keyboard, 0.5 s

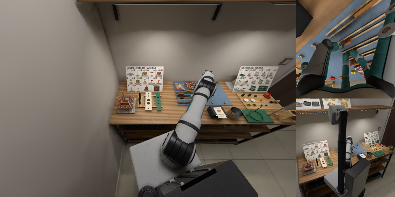R 558 809 690, 12 99 -9, 0 9 100, 21, tips 0 -19 147, 113 -37 129, 11 15 146, -11 15 146, -113 -36 129. Base. Camera 1761, 0 79 62, 100 0 0

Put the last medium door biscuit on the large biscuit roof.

> a1 f27
